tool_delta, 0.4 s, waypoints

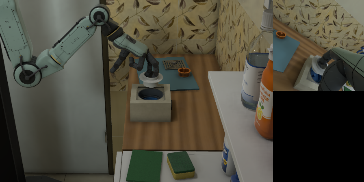R -4 661 1358, 2 100 0, 98 -2 -19, 115, tips 14 -36 136, 27 97 150, 7 126 149, -14 45 71. Camera 809, 0 48 88, 100 1 0

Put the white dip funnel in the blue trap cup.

R474505516500499504500t500500500i501495499m496503500r500500500
